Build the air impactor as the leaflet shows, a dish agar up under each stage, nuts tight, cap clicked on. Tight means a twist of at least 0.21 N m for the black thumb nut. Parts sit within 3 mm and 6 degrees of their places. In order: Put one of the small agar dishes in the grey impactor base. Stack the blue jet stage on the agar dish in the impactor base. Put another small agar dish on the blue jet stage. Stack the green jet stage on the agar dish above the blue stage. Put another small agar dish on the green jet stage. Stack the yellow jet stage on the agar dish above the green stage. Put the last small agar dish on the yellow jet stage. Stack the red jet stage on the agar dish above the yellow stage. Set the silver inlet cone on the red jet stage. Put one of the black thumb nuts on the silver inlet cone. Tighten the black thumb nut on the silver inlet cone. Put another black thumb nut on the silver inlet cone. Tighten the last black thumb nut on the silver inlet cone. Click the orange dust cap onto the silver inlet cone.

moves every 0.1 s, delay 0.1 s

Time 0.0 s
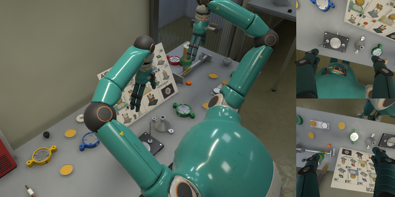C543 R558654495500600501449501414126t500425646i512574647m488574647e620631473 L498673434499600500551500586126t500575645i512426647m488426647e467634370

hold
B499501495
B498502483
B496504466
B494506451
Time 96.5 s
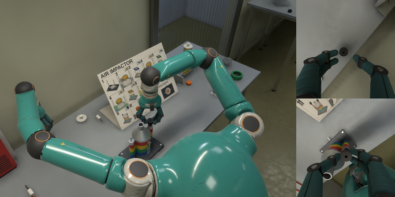C543 R503699427500600500599500516019t500481645i512518647m488517646e564651470 L378725436500600500402500520036t500527645i512474646m488474646e415669371

Rt500508497
hold
R500501500500503500500
R500501500500517500500
R500502500500532499500
R500502500500539499500
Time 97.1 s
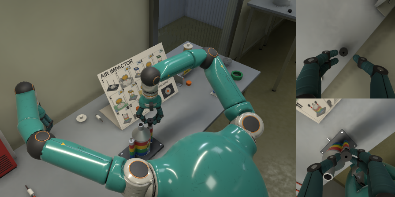C543 R503699427500600500600500506019t500481645i512518647m488517646e564650470 L378725436500600500402500520036t500527645i512474646m488474646e415669371

R500501500500541500500e507486495
R500501501500541500500
R500501501500538500500t500506498i500494498m500496499
R500501500500524500500t500502500i500498500m500499500
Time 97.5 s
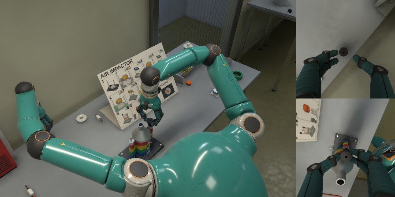C543 R503699427500600500582500443019t500481645i512518647m488517646e566643467 L378725436500600500402500520036t500527645i512474646m488474646e415669371

R500501500500509500500t500499500i500501500m500501500
Rt500498500i500502500m500502500
Rt500497500i500503500m500503500
Rt500496500i500504500m500504500
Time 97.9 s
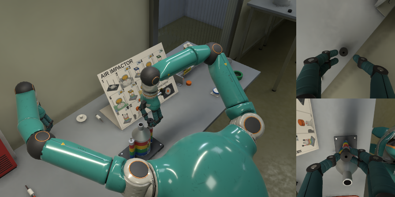C543 R503699428500600500574500432023t500479645i512519647m488518646e567643467 L378725436500600500402500520036t500527645i512474646m488474646e415669371

Rt500498500
Ri500503500m500503500
Rt500499500
R501498500
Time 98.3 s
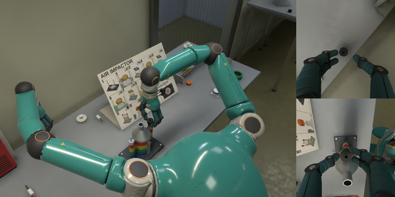C543 R503700428500600500574500432030t500476645i512523647m488523646e566643467 L378725436500600500402500520036t500527645i512474646m488474646e415669371

R501496500m500501500
R500498500
hold
R500502500
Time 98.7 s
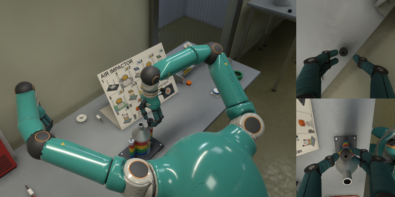C543 R503699428500600500574500432032t500475645i512524647m488524647e567642466 L378725436500600500402500520036t500527645i512474646m488474646e415669371

hold
hold
hold
R510500500
R519500500
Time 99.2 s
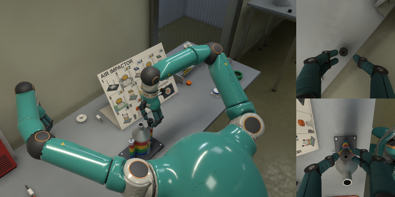C543 R503699428500600500574500432032t500475645i512524647m488524647e567643467 L378725436500600500402500520036t500527645i512474646m488474646e415669371

R521500497
R518500492
R512500485t500506499
R505500480t500508499
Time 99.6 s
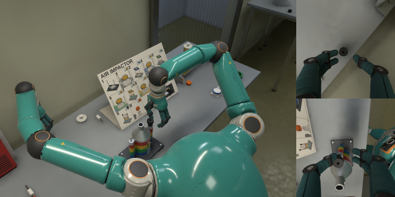C543 R511699427500600501573501432037t500469646i512524647m488524647e573642468 L378725436500600500402500520036t500527645i512474646m488474646e415669371

R496500478
R486500479t500506499
R480500489
R479501500t500497500
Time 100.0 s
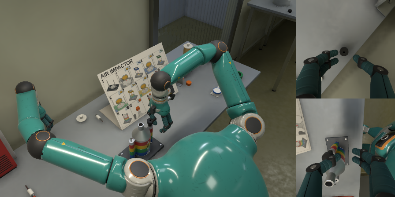C543 R511699419500600500573500432026t500480644i512524647m488524647e569640466 L379725436500600500402500520036t500527645i512474646m488474646e415669371

R483501509t500495501
R488501515t500493502
R495501520500501500500t500490503
R503501522t500490502e512502507
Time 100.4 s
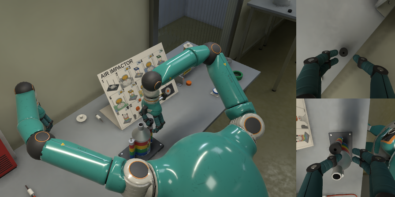C543 R504699420500600500574500433025t500482644i512524647m488524647e564642465 L378725435500600500402500520036t500527645i512474646m488474646e415669371

R514502519t500493501e517500508
R518501510
R518500500
R516500492t500502500
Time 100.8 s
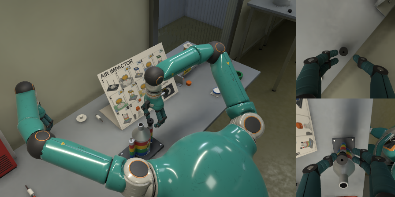C543 R508699428500600500573500432036t500470646i512524647m488524647e570642468 L378725436500600500402500520036t500527645i512474646m488474646e415669371

R511500486t500505500
R505500481t500507499
R496500478t500510499
R486500478t500510498
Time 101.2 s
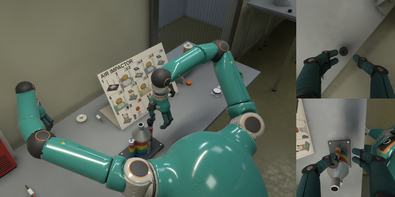C543 R513700424500600501572500431038t500468647i512524647m488524647e573641468 L379725436500600500402500520036t500527645i512474646m488474646e415669371

R477499485
R478501498
R483501509t500497501
R489501516t500495501
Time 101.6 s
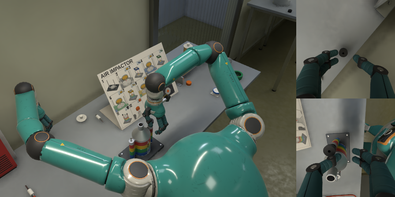C543 R506699418500600500573500432026t500481644i512524647m488524647e565640464 L378725435500600500402500520036t500527645i512474646m488474646e415669371

R495501520t500492502
R503501522t500491502
R514501519t500494501
R519501510
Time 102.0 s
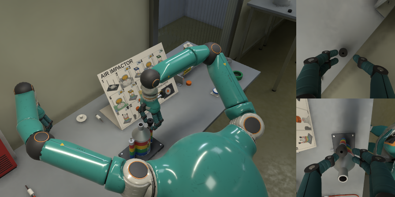C543 R503699425500600500573500432033t500474646i512524647m488524647e566642466 L378725435500600500402500520036t500527645i512474646m488474646e415669371

R518500500t500501500
R516500492
R511500486t500505500
R505500481t500507499e496492493
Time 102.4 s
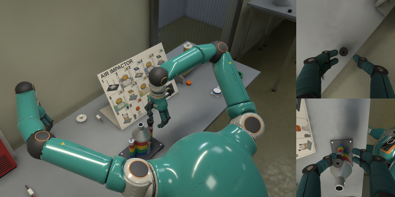C543 R511700427500600500573500432039t500468647i512524647m488524647e573642469 L378725436500600500402500520036t500527645i512474646m488474646e415669371

R496500478t500509499
R486500478t500508498
R479500488
R478501499
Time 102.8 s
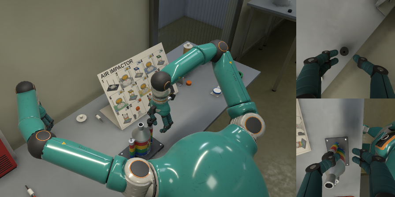C543 R511700419500600500572500431027t500479645i512524647m488524647e569640466 L379724436500600500402500520036t500527645i512474646m488474646e415669371

R483501509t500496501
R487501516t500493502
R492501522t500491503
R498501526t500490503
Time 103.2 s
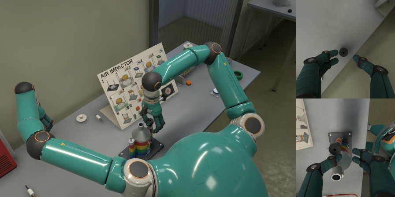C543 R504700420500600499573500432024t500482643i512524647m488524647e564641465 L378725435500600500402500520036t500527645i512474646m488474646e415669371

R502501519t500493502
Rt500498500
Rt500501499
Rt500502499
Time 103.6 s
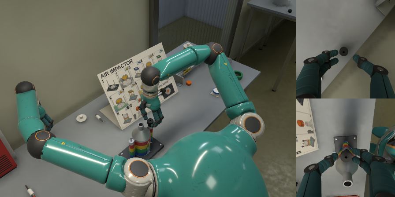C543 R503700428500600500573500432034t500472646i512524647m488524647e567643467 L379725436500600500402500520036t500527645i512474646m488474646e415669371

R500500500
Rt500501500
R502500500t500501500
R510500500
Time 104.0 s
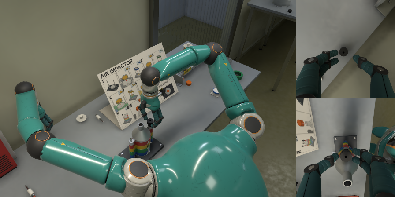C543 R503700428500600500573500432033t500474646i512524647m488524647e567643467 L378725436500600500402500520036t500527645i512474646m488474646e415669371

R518500500
R520500497
R518500492
R513500485t500505499
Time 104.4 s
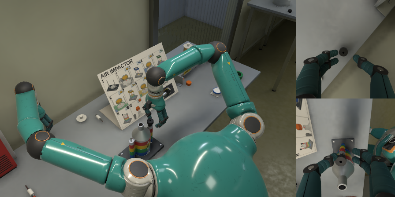C543 R509700428500600500573500432036t500471646i512524647m488524647e572642468 L378725436500600500402500520036t500527645i512474646m488474646e415669371

R506500480t500507498
R495500478t500508498
R485500480t500505499
R481501490
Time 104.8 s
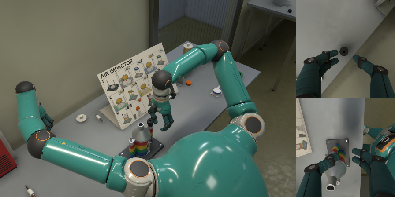C543 R512700420500600500573500431027t500480644i512524647m488524647e569640466 L379725436500600500402500520036t500527645i512474646m488474646e415669371

R480501500t500497501
R483500509t500495502e492501497
R488501515t500493502
R495501520t500490503
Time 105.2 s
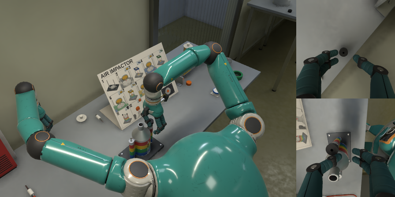C543 R505700419500600499573500432024t500483643i512524647m488524647e565641464 L378725436500600500402500520036t500527645i512474646m488474646e415669371

R503501522t500490503
R513502520t500492502
R518501511
R518500500t500500499
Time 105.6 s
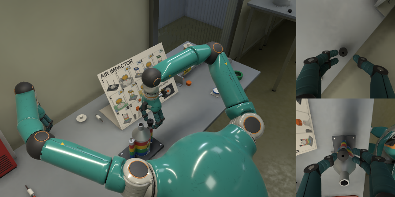C543 R505700427500600500573500432036t500471647i512524647m488524647e568642467 L378725436500600500402500520036t500527645i512474646m488474646e415669371

R516500492t500503499
R511500486t500505499
R506500481t500508499
R496500478t500510498
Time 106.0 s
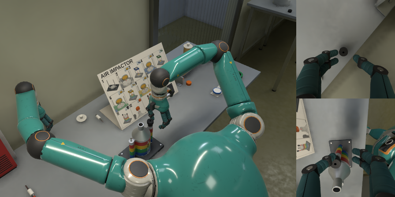C543 R512700426500600500572500431040t500467647i512524647m488524647e573641468 L378725436500600500402500520036t500527645i512474646m488474646e415669371

R486499478t500510498
R478500486t500503499
R477501498t500498501
R480501509t500497501
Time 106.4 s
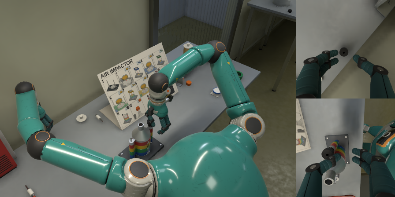C543 R509700418500600500573500431026t500481644i512524647m488524647e567640465 L378725435500600500402500520036t500527645i512474646m488474646e415669371

R484501515t500495502
R492501520t500494502
R501500523t500493502
R504500516t500495501
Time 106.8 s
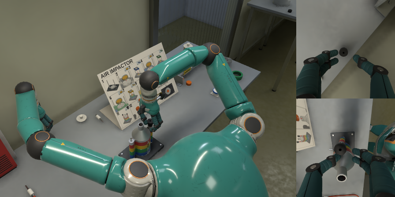C543 R502700423500600500573500432029t500478645i512524647m488524647e564642465 L378725436500600500402500520036t500527645i512474646m488474646e415669371

Rt500498500
Rt500500499
hold
R500500500500497500500i500499500
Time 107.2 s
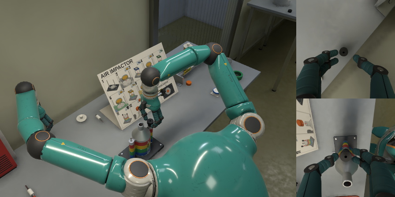C543 R503700427500600500573500432033t500474646i512524647m488524647e567643467 L378725436500600500402500520036t500527645i512474646m488474646e415669371

R500500500500481500500t500505499i500495498m500497499e499503501
R499501500500464500500t500502500i500498499m500498500
R499500500500456500500t500505499i500495499m500496499
R499500500500454500500t500500501i500501501m500500501
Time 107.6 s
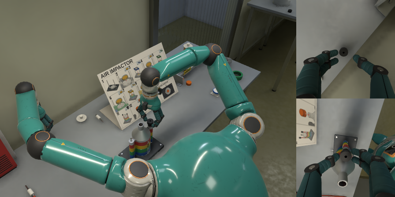C543 R503700427500600500589500455027t500477645i512521646m488522646e566645468 L378725436500600500402500520036t500527645i512474646m488474646e415670371

R500500499500454501500t500504499i500497499m500497499
R500500499500458501500t500502501i500501501m500497501e496510504
R500500500500474500500t500503500i500501500m500496500
Rt500503501m500496501
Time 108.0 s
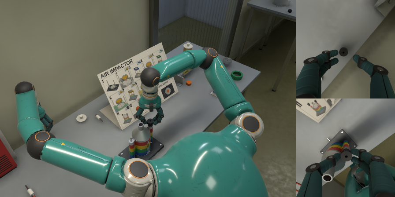C543 R503700427500600500598500519023t500480645i512520646m488520646e563651470 L378725436500600500402500520036t500527645i512474646m488474646e415669371

Rt500499500m500499500
R500500500500502500500t500509497i500492498m500493497
R500501500500504500500t500519492i500484495m500485494
R500501500500509500500t500526487i500479492m500479491
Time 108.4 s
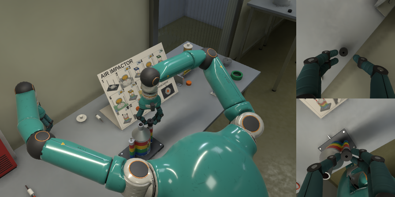C543 R503700427500600500596500526021t500481645i512520646m488518647e563651470 L378725436500600500402500520036t500527645i512474646m488474646e415669371

R500500500500525500500t500520491i500485495m500483494
R500500501500542500500t500519491m500484494
R501500501500549500500
R501500501500550500500e507483493
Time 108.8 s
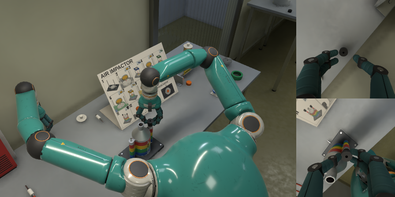C543 R503700427500600500598500481018t500483644i512518646m488517646e565647469 L378725436500600500402500520036t500527645i512474646m488474646e415669371

R501500501500551499500
R501500500500551499500
R501500500500551500500t500522489i500484493m500482492
R501500500500551500500t500525487i500482492m500479491
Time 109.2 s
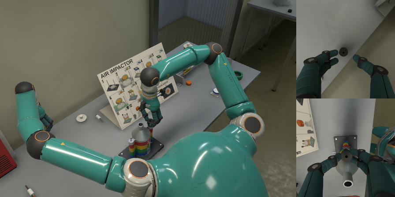C543 R503700428500600500566500425017t500483645i512517646m488517646e567642466 L378725436500600500402500520036t500527645i512474646m488474646e415669371

R501500500500551500500t500527485i500480491m500477490
R501500500500548500500
R501500499500530500500
R501500499500511499500
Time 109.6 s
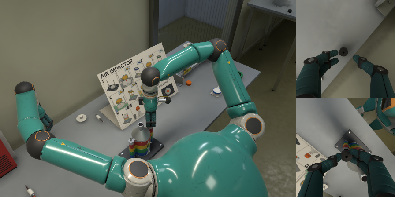C543 R503700428499600500492500400017t500483644i512517645m488517646e569635462 L378725436500600500402500520036t500527645i512474646m488474646e415669371

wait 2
Rt500514494i500490497m500488496
R500499499t500501500i500499500m500499500
Rt500499500i500501500m500501500
Rt500498500i500503500m500502500
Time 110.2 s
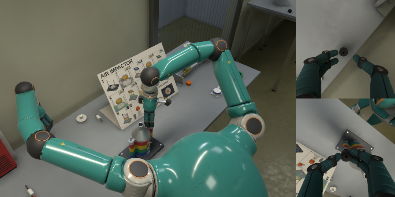C543 R503700428500600500488500401020t500481645i512518646m488518646e569635462 L378725436500600500402500520036t500527645i512474646m488474646e415669371

R500500500
Ri500501500
hold
R500500500500499500500t500501499i500499500
R500500500500487501500
R500500500500466501500
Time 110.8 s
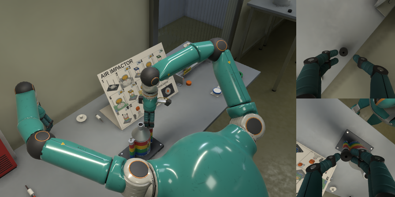C543 R503700428500600500489500401023t500479645i512520646m488519646e569635462 L378725436500600500402500520036t500527645i512474646m488474646e415669371

R499500500500453500500
R499500500500449500500t500501500
R499500499500448500500t500502500
R500501499500448500500t500501500
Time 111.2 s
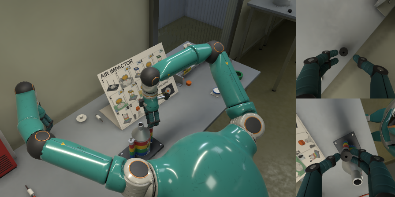C543 R503700428500600500548500412023t500480644i512519646m488520646e567641466 L378725436500600500402500520036t500527645i512474646m488474646e415669371

R499501499500448500500
R499500499500448500500
R500500499500448501500e495512504
R500500499499448501500i500499499
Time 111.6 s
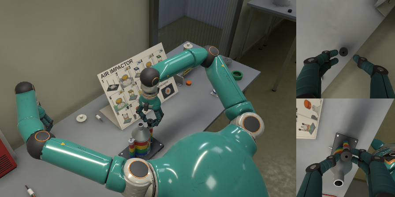C543 R503700427500600500596500472023t500480644i512520646m488520646e564649469 L378725436500600500402500520036t500527645i512474646m488474646e415669371

R500500500500460500500t500509498i500493498m500492498
R500500500500481500500t500520492i500484495m500483494
Rt500521491i500482494m500482493
Rt500518492i500485495m500485494
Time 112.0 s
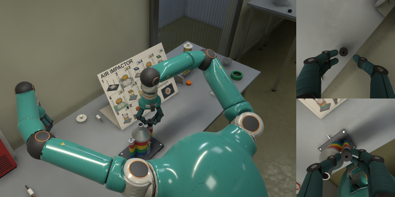C543 R503700427500600500596500527019t500482644i512519646m488517646e563653471 L378725436500600500402500520036t500527645i512474646m488474646e415669371

R500500500500503500500t500519491i500484494m500485494
R500500500500506500500
R500500500500517500500t500519492
R500500500500534500500t500520491i500483494m500483494
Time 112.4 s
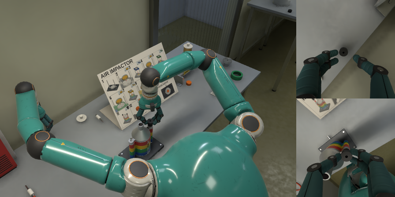C543 R503700427500600500597500523018t500482644i512518645m488517646e563653471 L378725436500600500402500520036t500527645i512474646m488474646e415669371

R500500500500546499500t500523489i500481493m500481492
R500500500500550499500t500526487i500480492m500478491
R500500500500551500500t500527486m500476490e507483493
R500500499500552500500
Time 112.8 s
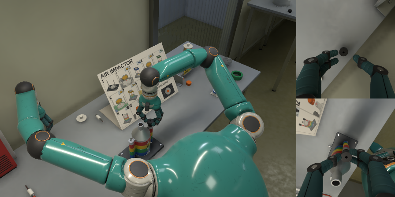C543 R503700428501600500593499464017t500482644i512516645m488517646e564648469 L378725436500600500402500520036t500527645i512474646m488474646e415669371

R500500499500552500500
R500500499500552500500
R500500499500552500500
R498499499500552500500i500486493m500474488
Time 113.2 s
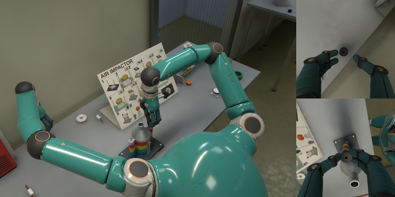C543 R504700428500600500534500406015t500483644i512511644m488519647e568640465 L379725436500600500402500520036t500527645i512474646m488474646e415669371

R497499499500541500500i500489495m500473488
R495499499501521501500t500527485m500470486
hold
Rt500527486i500495498m500468486
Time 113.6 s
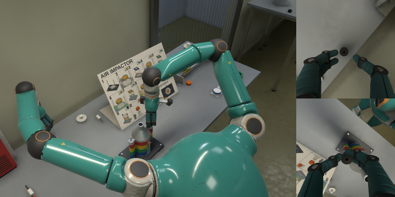C543 R505701428501600500489500401012t500484643i512507643m488521647e570637463 L379725436500600500402500520036t500527645i512474646m488474646e415669371

hold
L500506500
L502515502
Rm500467485 L503521502
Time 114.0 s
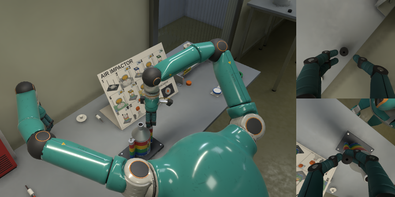C543 R505701428501600500489500401012t500485643i512507643m488521647e570637463 L379725436500600500402500520036t500527645i512474646m488474646e415670371

L501522501
L499517500t500495500i500504500m500504500
L499509500
L499504500t500495500i500504500m500504500
